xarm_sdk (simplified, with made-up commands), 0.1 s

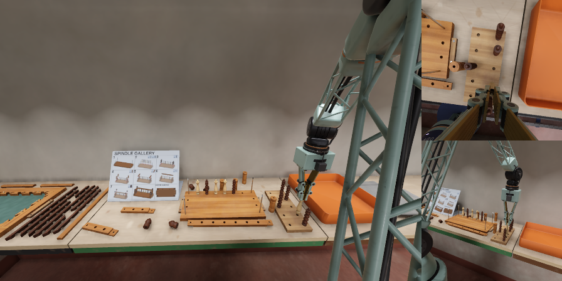R 424 -440 998, 0 -1 -100, -33 -94 0, 8. Base. Head -21 20. Camera 67 177 1482, 88 -34 -34, -36 -93 0
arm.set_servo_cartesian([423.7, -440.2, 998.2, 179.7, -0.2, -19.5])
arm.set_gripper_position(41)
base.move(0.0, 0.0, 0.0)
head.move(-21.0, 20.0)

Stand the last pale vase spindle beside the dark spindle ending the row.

arm.set_servo_cartesian([425.0, -439.6, 1042.2, 179.8, -0.1, -19.5])
arm.set_gripper_position(0)
